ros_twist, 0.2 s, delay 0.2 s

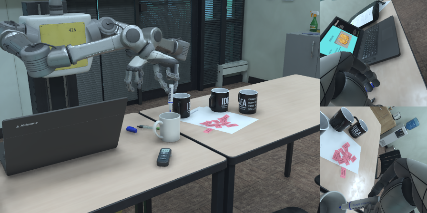R 754 154 203, 38 -1 -93, 20 98 7, 3, tips 16 37 134, 19 64 136, 7 48 68, -11 47 60. L 480 165 148, 0 0 -100, -36 93 0, 34, tips 14 -26 134, 26 -76 136, 7 -76 135, -11 -43 71. Camera 1761 -591 551, -78 54 -32, 57 82 -2

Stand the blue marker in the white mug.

right_twist: {linear: {x: -0.014, y: -0.001, z: -0.170}, angular: {x: 0.00, y: -0.04, z: 0.00}}
right_gripper: {position: 0.000}
right_thumb: {thumb_x: 0.005, thumb_y: 0.001, thumb_z: 0.003}
right_index: {index_x: 0.000, index_y: 0.000, index_z: 0.000}
right_middle: {middle_x: 0.000, middle_y: 0.000, middle_z: 0.000}
right_ring: {ring_x: 0.000, ring_y: 0.000, ring_z: 0.000}
left_twist: {linear: {x: 0.000, y: 0.000, z: 0.000}, angular: {x: 0.00, y: 0.00, z: 0.00}}
left_gripper: {position: 0.034}
left_thumb: {thumb_x: 0.000, thumb_y: 0.000, thumb_z: 0.000}
left_index: {index_x: 0.000, index_y: 0.000, index_z: 0.000}
left_middle: {middle_x: 0.000, middle_y: 0.000, middle_z: 0.000}
left_ring: {ring_x: 0.000, ring_y: 0.000, ring_z: 0.000}
